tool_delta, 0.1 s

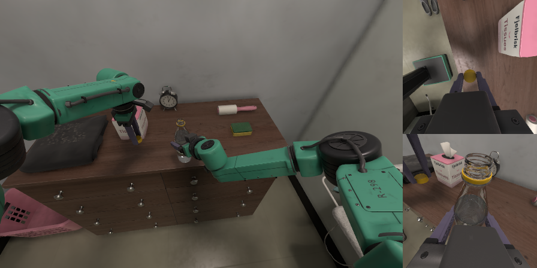R -80 492 441, -49 53 70, 82 0 57, 60. L -243 462 427, -1 100 1, -1 -1 100, 31. Camera 601, 0 72 70, 100 0 0

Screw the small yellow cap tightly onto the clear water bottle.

R504481510500500500497 L486500443500499486496
